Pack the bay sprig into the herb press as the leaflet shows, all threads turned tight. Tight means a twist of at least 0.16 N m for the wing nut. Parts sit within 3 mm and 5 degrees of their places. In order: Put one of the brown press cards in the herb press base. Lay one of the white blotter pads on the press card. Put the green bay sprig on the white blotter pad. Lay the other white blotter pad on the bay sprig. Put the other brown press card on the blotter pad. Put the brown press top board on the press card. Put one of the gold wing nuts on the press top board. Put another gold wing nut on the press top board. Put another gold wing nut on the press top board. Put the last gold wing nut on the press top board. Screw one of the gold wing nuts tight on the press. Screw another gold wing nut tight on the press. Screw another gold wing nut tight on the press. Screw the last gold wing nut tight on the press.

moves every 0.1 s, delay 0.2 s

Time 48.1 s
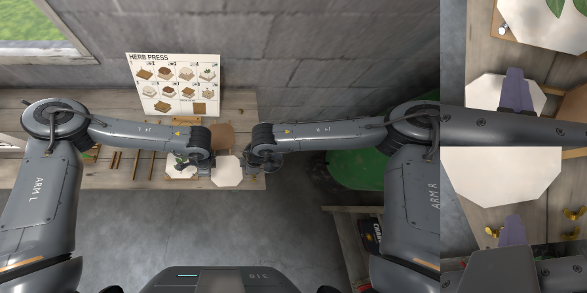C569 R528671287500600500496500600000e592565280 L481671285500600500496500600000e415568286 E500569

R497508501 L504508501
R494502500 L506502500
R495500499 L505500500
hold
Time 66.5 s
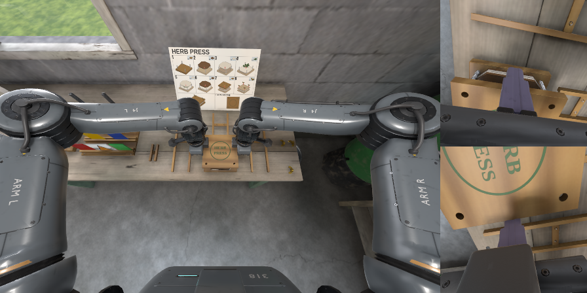C569 R521662304502600500501500600000e583563284 L474662305498600500500500600000e412561285 E500569

hold
hold
hold
R494498501 L507499501
R495500501 L507500501
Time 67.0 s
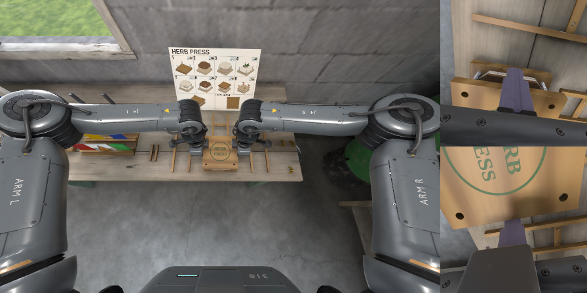C569 R521663304502600499501500600000e583564284 L473663304498600499500501600000e412562285 E500569

R494504501 L507503500
R494508501 L507508500
R494511500 L506512500
R494513500e496506502 L506513501
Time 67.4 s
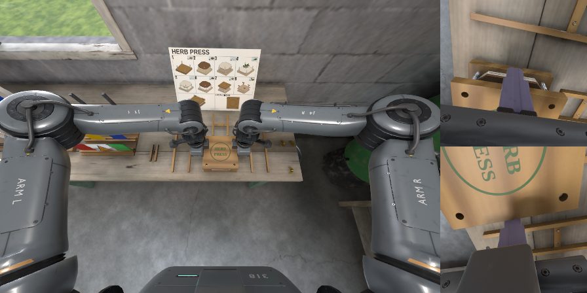C569 R521664304502600499501501600000e583565284 L474664304498600499500501600000e412562285 E500569

R493508500 L506508500
hold
hold
hold
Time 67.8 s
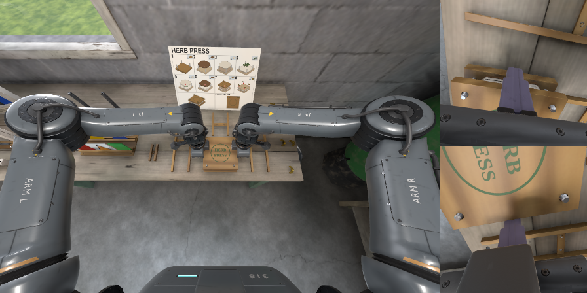C569 R521668304502600499501501600000e582566284 L474668304498600499500501600000e413565285 E500569

R498498500 L502498501
R503496500500498502500 L498496500e494493499
R507486500500495502500 L495485499e491488497
R511479498500489502500 L492476498e487484496
R518485495500474504500 L488479496e483488494
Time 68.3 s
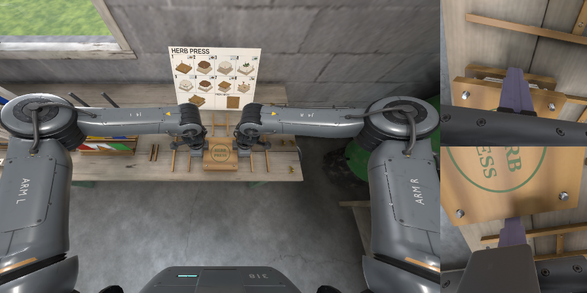C569 R522667304500600499499501600000e583566284 L473667304500600500501501600000e412564285 E500569

R525495492499459506540 L484487493e482491493
R530503487496451506540 L482492489
R531503488495448506540 L481492490
R532505489494448505540 L479494491
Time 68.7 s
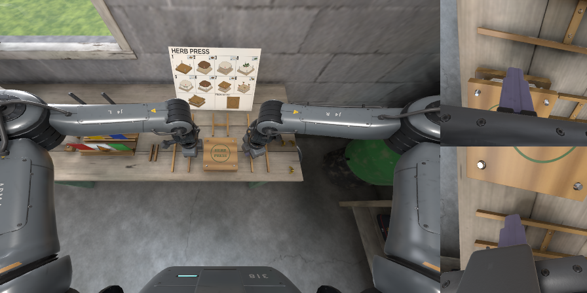C569 R530662301494600497454500589000e594560280 L467659302500600500501500600000e405559283 E500569

R532505488494448504540e507489495 L479494491
R533505487493448503536 L480494491
R534504488493448502500e498496500 L481494491
R535504489493449500500e495499502 L481495491
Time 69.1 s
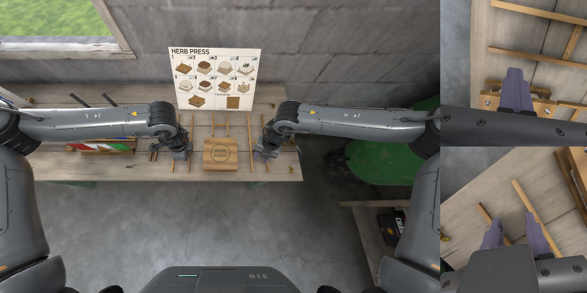C569 R545665296495598483404501529041e601557275 L458657297500600500501500600000e396557278 E500569

R535505489493449498500 L481495490
R535505490493449497500 L481494490
R535504492494450496500 L481494491
R535504493495450494500 L481494491
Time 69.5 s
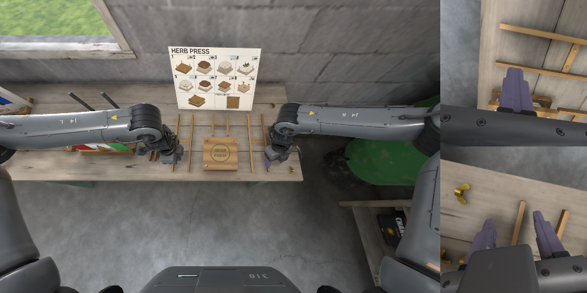C569 R560666291513596475411500454055e600554276 L450654293500600500501500600000e387556273 E500569

R533504493496452493500e496498502 L482494491
R526503495497461495500e503501499 L485496493
R520502497498471496500e502499499 L489497495
R512501499500483497500e499497500 L494498497
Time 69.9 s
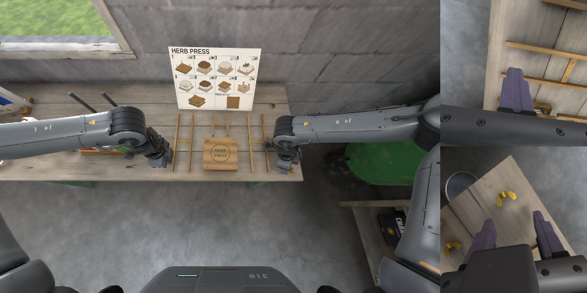C569 R573668288535592485458501409055e596551278 L443651290500600500501500600000e379555267 E500569

R504501499500493499500
R501500500
L500500500
hold
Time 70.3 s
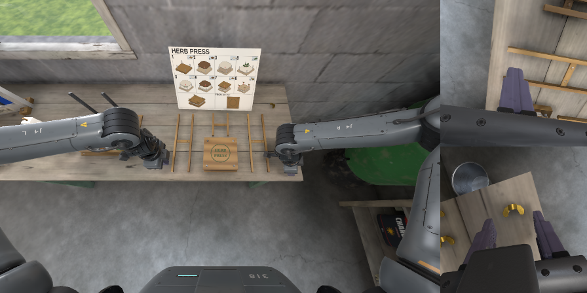C569 R579669287541591494486500401055e597551277 L439651288500600500501500600000e376554264 E500569

hold
R504509499e505512499
R508518499e509523498
R509520498500501499500e509521498
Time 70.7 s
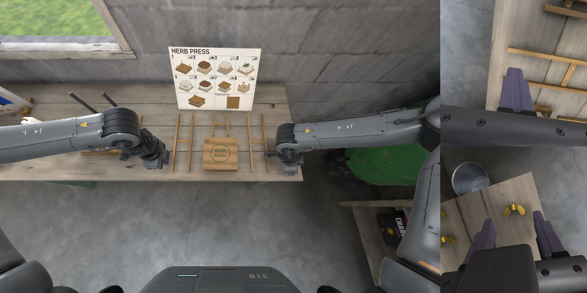C569 R579669287541591494486500401055e597551277 L439651288500600500501500600000e376554264 E500569

R509517499e505513499
R506513499500500500500e503511499
R504510499e504510498
R502505499 Le500497500
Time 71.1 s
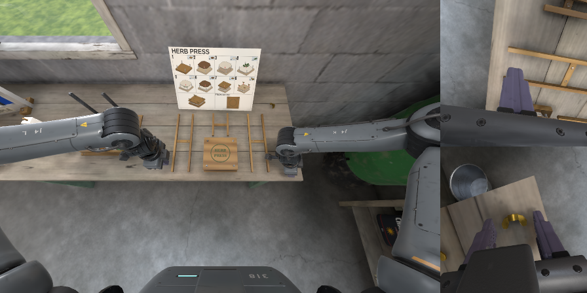C569 R583677286542590494485500401055e600559277 L439651288500600500501500600000e376555264 E500569

hold
hold
R500501500500500500460
R500500500500500500460
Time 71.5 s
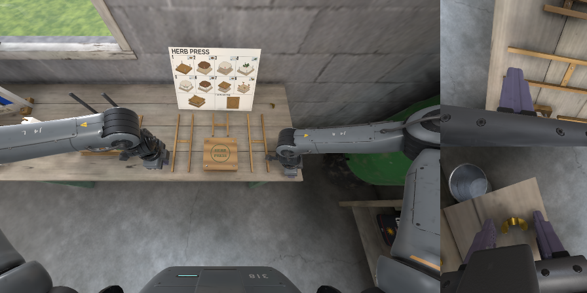C569 R584679286542591494485500401055e601561276 L439651288500600500501500600000e376554264 E500569

R500500500500500500460
hold
R500500500500500500460
hold
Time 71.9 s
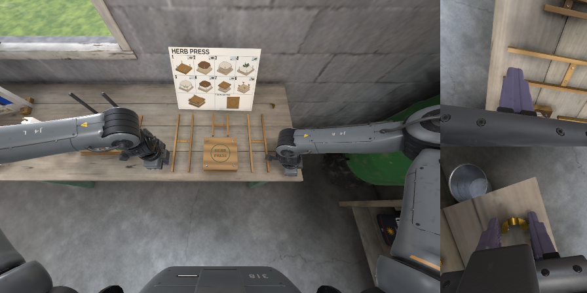C569 R584679286542591494486500401038e601561276 L439651288500600500501500600000e376554264 E500569

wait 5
R500491500
R499482500500500501500
R490472503500500505500
R479466506500499510500
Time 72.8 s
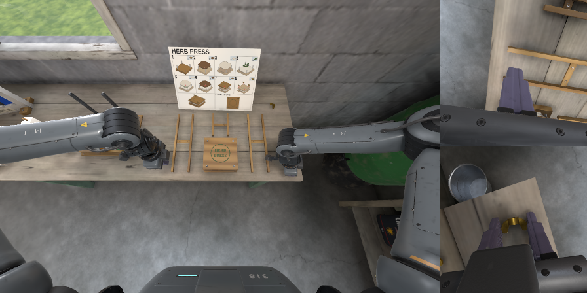C569 R584678286542591494486500401037e601560276 L439651288500600500501500600000e377554264 E500569

R467466510501499516500
R458470512501499520500
R451476514502500523500
R447481515502501525500
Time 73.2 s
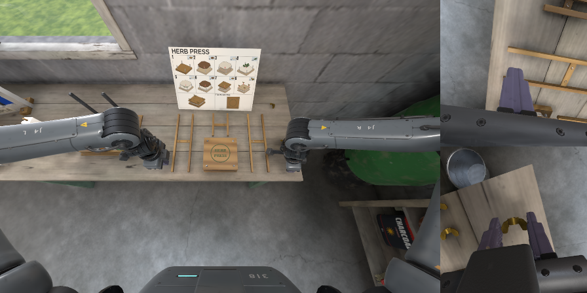C569 R575664289528596495487499401037e608551270 L439651288500600500501500600000e376554264 E500569

R445486516503501526500
R443490518504502526500
R443494518505503526500e508515495
R443496518505505526500e506518497
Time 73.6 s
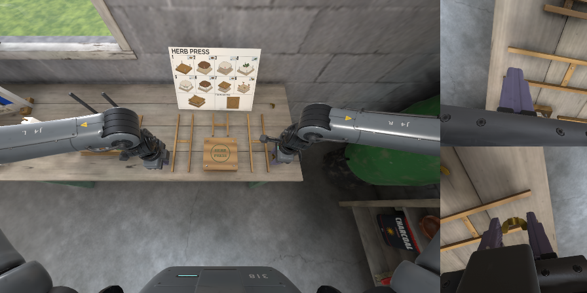C569 R553655295493600499487498401037e615551265 L439651288500600500501500600000e376554264 E500569

R443496517505506525500e505523499
R444496518506507525500e501525501
R444496519507508524500
R445497519508510523500
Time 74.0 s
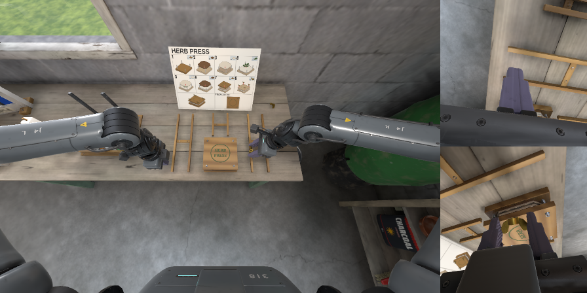C569 R531652302460592506482499402037e617558264 L439651288500600500501500600000e376554264 E500569

R446498519508511523500
R446500519508512522500
R448502519508513520500
R452504518507513518500e474541510
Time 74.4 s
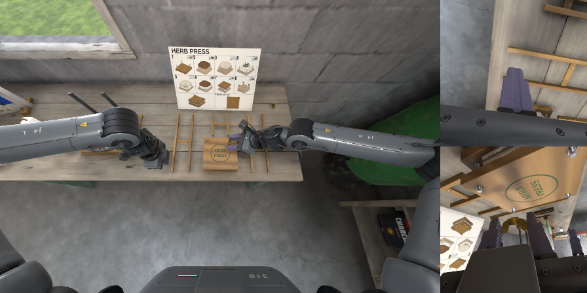C569 R503650312431568524468501405037e614571266 L439650288500600500501500600000e376554264 E500569

R466507512505510513500e478531507
R482509506503507507500
R493508503502504503500
R496505502501501502500
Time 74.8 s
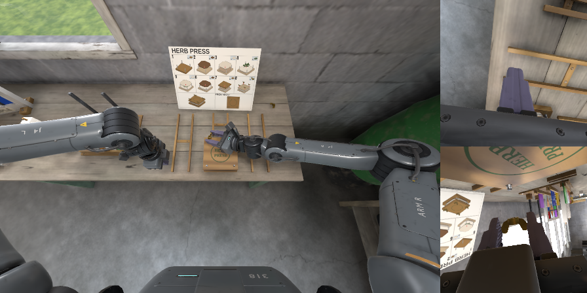C569 R484651319422546542453500412037e605587270 L439650288500600500501500600000e377554264 E500569

hold
hold
hold
R500510500
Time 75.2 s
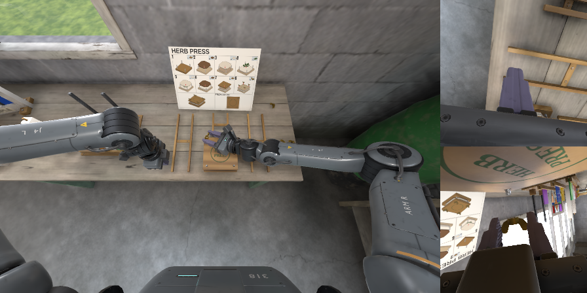C569 R481653320421542546450500414037e602591270 L439651288500600500501500600000e376554264 E500569

R500518500
R500518499
R501513500500501500500
R501510500
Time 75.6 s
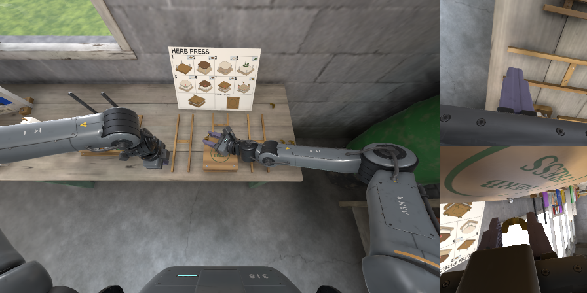C569 R481657320422542545450500413037e601593270 L439651288500600500501500600000e376554264 E500569

R500507500
R500504500
hold
hold
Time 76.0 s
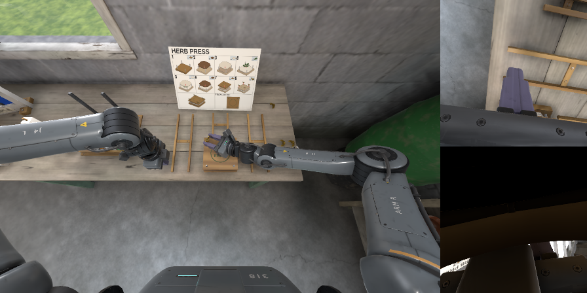C569 R481661320422542546449500414037e600596270 L439651288500600500501500600000e376554264 E500569

R500503500500500499518
hold
hold
hold
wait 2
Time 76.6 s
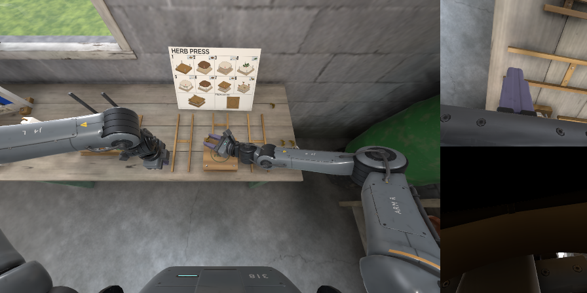C569 R482662320422542546449500414044e600596270 L439651288500600500501500600000e376554264 E500569

R502497498
R506489496
R514481495500499497500
R525476494501498493500
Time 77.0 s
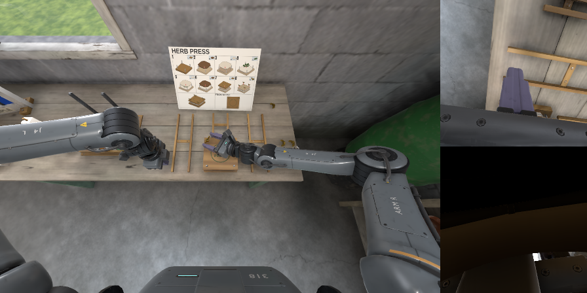C569 R482662320422542546449500414055e600596269 L439650288500600500501500600000e376554264 E500569

R537479495501495485500
R548489498502492476500e521451497
R555496501503491470500
R558500502502490467500
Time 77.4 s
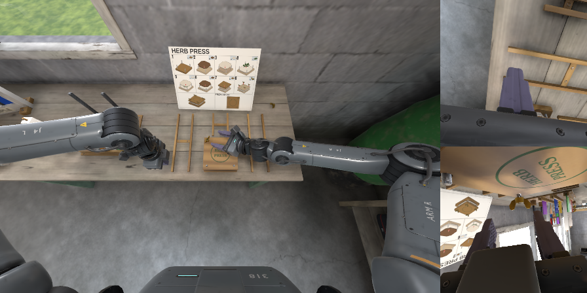C569 R495652317428554543455510411055e610585267 L439651288500600500501500600000e376554264 E500569

R559503501502489467500
R560504502502489467500
R561504502501489467500e492466505
R562504503500488466500
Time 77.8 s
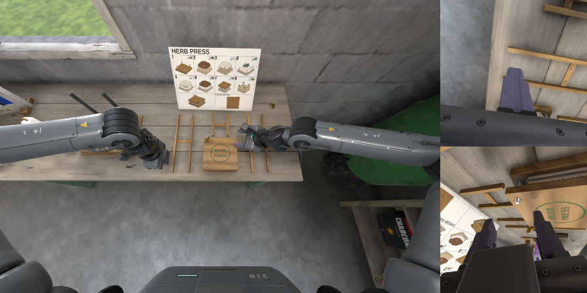C569 R520653317454581537479530407055e615565266 L439651288500600500501500600000e376554264 E500569

R563505503499488466500
R562507502498488467500
R561510502498488468500e484494511 L500500500
R559514502497489468500e483503513
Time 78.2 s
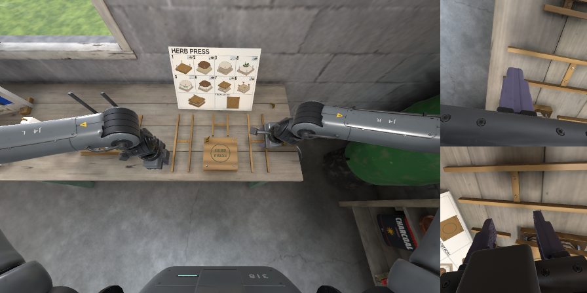C569 R544654318487594532508533406055e612553268 L439650288500600500501500600000e376554264 E500569

R557519502496489469500e479507516
R554524502496489471500e475509518
R547524502496491475500
R535521502496494481500
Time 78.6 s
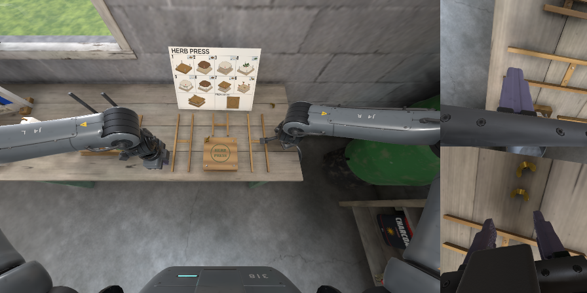C569 R573661319530591529539516410055e605553273 L439650288500600500501500600000e377554264 E500569

R522515501497496487500
R510508500
R503503500500499498500
hold
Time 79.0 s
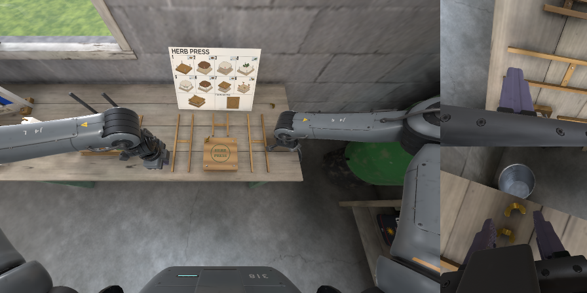C569 R586669320549582528549501413055e597558278 L439651288500600500501500600000e377554264 E500569

R500501500
hold
hold
R505507503e505511499
